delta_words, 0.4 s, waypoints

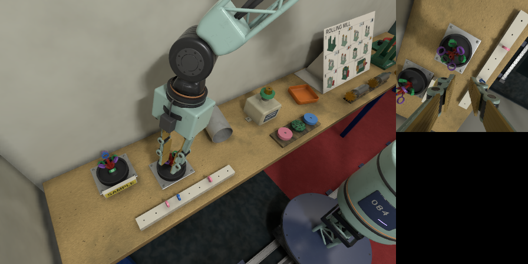R -50 570 345, -17 98 -12, 80 7 -60, 33. Camera 718, 4 78 63, 100 -5 0

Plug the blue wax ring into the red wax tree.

R right 45 down 31 near 37 tipnear 18 cw 15 tipleft 16
